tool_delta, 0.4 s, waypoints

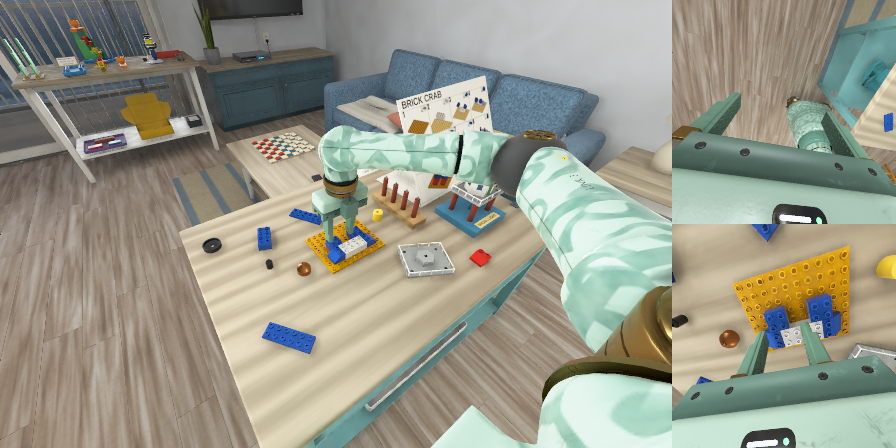R 9 437 459, -1 100 1, 85 0 53, 44. L -553 216 55, 0 100 0, 83 0 56, 110. Base. Camera 1279, 0 67 74, 100 0 0

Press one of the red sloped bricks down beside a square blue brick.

R433587476500499554500 L499501500500500500500
